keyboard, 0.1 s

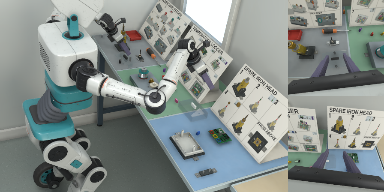R 397 947 1474, 56 81 17, 29 0 -96, 60. L -12 1084 1976, 47 84 27, 49 0 -87, 60. Base. Camera 1172, 5 58 81, 100 -9 0

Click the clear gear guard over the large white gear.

L> f4 w1
